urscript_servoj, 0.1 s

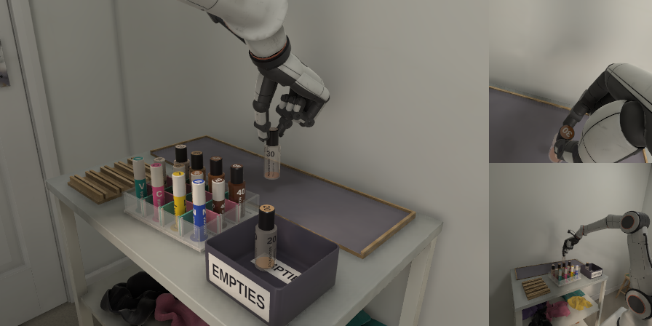R joints 9 12 94 12 41 -13, 731 -11 960, 10 32 -94, 97 -24 2, 8, tips 22 46 177, 23 86 178, 9 64 89, -14 60 80, -31 59 72. Torso joints 348. Base. Camera 115 -455 1200, 71 60 -38, 65 -76 1
servoj([0.1579, 0.2124, 1.6446, 0.2040, 0.7086, -0.2333])
rq_move(240)
set_thumb([0.022, 0.046, 0.177])
set_index([0.023, 0.086, 0.178])
set_middle([0.009, 0.064, 0.089])
set_ring([-0.014, 0.060, 0.080])
set_little([-0.031, 0.059, 0.072])
set_torso([0.348])
set_base([0.000, 0.000, 0.0000])

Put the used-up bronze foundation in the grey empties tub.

servoj([0.2829, 0.1880, 1.6545, 0.3573, 0.8831, -0.6384])
rq_move(255)
set_thumb([0.023, 0.058, 0.173])
set_index([0.024, 0.074, 0.175])
set_middle([0.009, 0.064, 0.090])
set_ring([-0.015, 0.060, 0.079])
set_little([-0.030, 0.059, 0.073])
